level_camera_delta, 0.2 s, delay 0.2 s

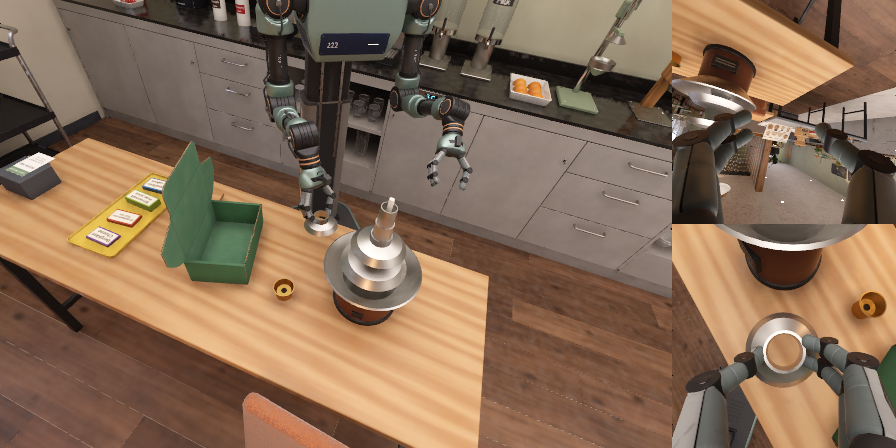R 14 680 693, 25 89 -39, -76 -7 -65, 37, tips 0 -28 145, 12 27 146, -12 26 146. L 391 577 760, -7 57 -82, 99 13 0, 70, tips 0 44 145, 12 -43 147, -12 -43 147. Base. Camera 814, 6 72 69, 100 -9 0

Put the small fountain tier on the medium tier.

R512403463489500492485t500524491i500480494m500482495 L500500500500500500501t500500500i500500500m500500500 B500500500
